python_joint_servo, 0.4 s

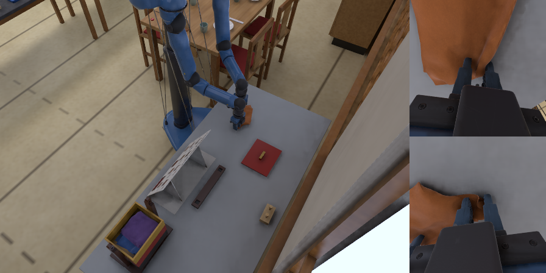R joints -6 8 78 2 -86 13, 479 -167 14, 0 3 -100, -12 -99 -3, 21. L joints -36 10 76 -2 -85 -31, 416 -26 14, 3 1 -100, -92 -39 -3, 21. Torso joints 784. Base. Camera 957 -1233 1531, -33 48 -82, 83 56 0
right.servo_j([-0.102, 0.138, 1.369, 0.033, -1.500, 0.223])
right.gripper.move(0.021)
left.servo_j([-0.636, 0.167, 1.331, -0.026, -1.484, -0.532])
left.gripper.move(0.021)
torso.move(0.784)
base.move(0.000, 0.000, 0.000)

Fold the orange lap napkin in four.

right.servo_j([-0.118, 0.140, 1.354, 0.028, -1.485, 0.239])
right.gripper.move(0.012)
left.servo_j([-0.621, 0.179, 1.303, -0.024, -1.471, -0.548])
left.gripper.move(0.012)
